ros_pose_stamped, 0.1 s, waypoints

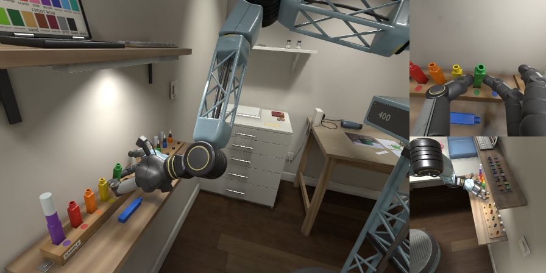R 863 -50 73, 87 -26 -43, -27 -96 4, 18, tips 0 -21 175, 30 95 176, 0 21 178, -30 96 176. Base. Camera 646 447 443, -3 -91 -41, -100 0 7
pose: {position: {x: 0.8628, y: -0.0503, z: 0.0732}, orientation: {x: 0.838, y: -0.106, z: 0.528, w: 0.091}}
gripper: {position: 0.0182}
thumb: {thumb_x: 0.0000, thumb_y: -0.0210, thumb_z: 0.1753}
index: {index_x: 0.0303, index_y: 0.0955, index_z: 0.1760}
middle: {middle_x: 0.0000, middle_y: 0.0205, middle_z: 0.1778}
ring: {ring_x: -0.0303, ring_y: 0.0959, ring_z: 0.1761}
base: {forward: 0.0000, left: 0.0000, turn_left: 0.000}

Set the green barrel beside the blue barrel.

pose: {position: {x: 0.8509, y: -0.0467, z: 0.0765}, orientation: {x: 0.837, y: -0.108, z: 0.529, w: 0.088}}
gripper: {position: 0.0227}
thumb: {thumb_x: 0.0000, thumb_y: -0.0241, thumb_z: 0.1753}
index: {index_x: 0.0303, index_y: 0.0955, index_z: 0.1761}
middle: {middle_x: 0.0000, middle_y: 0.0227, middle_z: 0.1776}
ring: {ring_x: -0.0303, ring_y: 0.0959, ring_z: 0.1762}
base: {forward: 0.0000, left: 0.0000, turn_left: -0.001}
